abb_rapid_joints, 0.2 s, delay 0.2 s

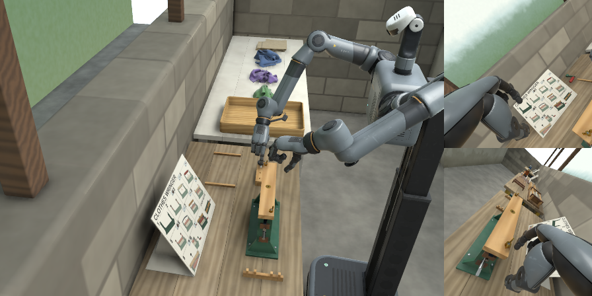R joints 107 28 -139 89 40 21 60, 543 59 247, 0 2 -100, 9 100 2, 34, tips 16 12 123, 27 81 125, 6 44 75, -13 40 67. L joints 34 146 -72 120 24 30 83, 443 492 510, 28 -7 -96, -93 24 -28, 26, tips 16 -18 124, 26 -75 125, 6 -44 75, -13 -40 67. Torso joints 827. Base. Camera 396 1559 1225, 18 -83 -53, -97 -22 2
T_ROB_R: MoveAbsJ [106.8,27.5,-138.9,89.3,39.9,20.6,60.2], vmax, fine, tool0;
T_ROB_R: g_MoveTo 33.8;
T_ROB_R: Set_thumb [16.4,11.7,123.4];
T_ROB_R: Set_index [26.6,80.5,124.8];
T_ROB_R: Set_middle [5.6,43.5,74.6];
T_ROB_R: Set_ring [-13.1,40.0,66.5];
T_ROB_L: MoveAbsJ [34.3,146.1,-71.9,119.6,23.9,29.7,82.6], vmax, fine, tool0;
T_ROB_L: g_MoveTo 25.5;
T_ROB_L: Set_thumb [16.4,-17.7,123.9];
T_ROB_L: Set_index [26.1,-75.5,124.7];
T_ROB_L: Set_middle [5.6,-44.0,74.6];
T_ROB_L: Set_ring [-13.1,-40.3,66.6];
Set_torso [826.6];
Set_base [0.0,0.0,0.0];

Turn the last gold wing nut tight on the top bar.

T_ROB_R: MoveAbsJ [110.1,24.3,-141.6,86.1,37.6,29.8,60.1], vmax, fine, tool0;
T_ROB_R: g_MoveTo 12.2;
T_ROB_R: Set_thumb [16.5,27.5,123.5];
T_ROB_R: Set_index [24.9,68.2,124.9];
T_ROB_R: Set_middle [5.6,43.6,74.7];
T_ROB_R: Set_ring [-13.1,40.0,66.6];
T_ROB_L: MoveAbsJ [34.2,145.9,-71.8,119.5,23.9,29.7,82.7], vmax, fine, tool0;
T_ROB_L: Set_thumb [16.3,-17.6,123.8];
T_ROB_L: Set_index [25.9,-75.4,124.5];
T_ROB_L: Set_middle [5.6,-44.0,74.7];
T_ROB_L: Set_ring [-13.3,-40.2,66.7];
